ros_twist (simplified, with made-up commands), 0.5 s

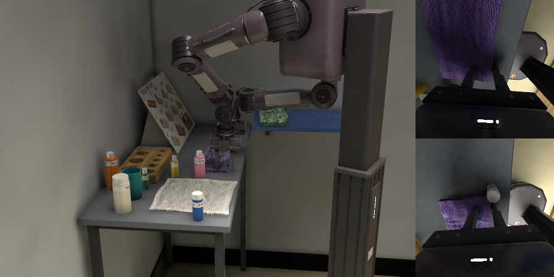R 456 -111 18, 4 2 -100, -89 -46 -4, 32. L 374 56 18, 3 2 -100, -89 -46 -4, 40. Base. Camera -556 1415 688, 56 -76 -32, -81 -59 -2

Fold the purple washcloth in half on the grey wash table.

right_twist: {linear: {x: 0.000, y: -0.007, z: 0.025}, angular: {x: 0.04, y: -0.07, z: 0.00}}
right_gripper: {position: 0.028}
left_twist: {linear: {x: -0.007, y: -0.005, z: 0.025}, angular: {x: 0.05, y: -0.09, z: -0.01}}
left_gripper: {position: 0.032}
cmd_vel: {linear: {x: 0.000, y: 0.000}, angular: {z: 0.000}}
